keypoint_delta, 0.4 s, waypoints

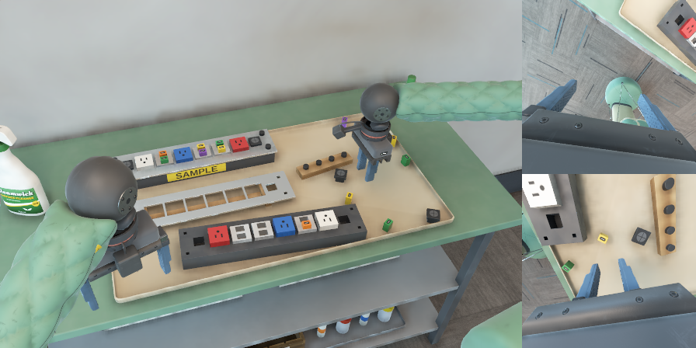R 269 900 928, 0 100 -1, -33 0 95, 34. L -198 691 459, 0 100 0, 83 0 55, 110. Camera 1004, 1 70 71, 100 -1 0

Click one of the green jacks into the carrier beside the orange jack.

R614504603508501503497501498 L501500501500500499500499499
